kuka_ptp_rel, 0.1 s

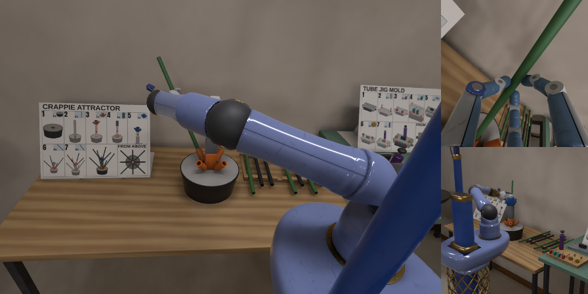R joints -71 74 -59 60 -15 35 147, 703 373 309, 88 -26 -39, -6 -88 46, 21, tips 0 -15 147, 17 11 147, -17 10 147. Torso joints 568. Base. Camera -218 419 704, 82 -20 -53, -19 -98 8

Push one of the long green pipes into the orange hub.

PTP_REL {A1 -0.55, A2 0.15, A3 -0.11, A4 1.05, A5 -0.05, A6 -0.52, A7 0.32}
GRIP(5.9)
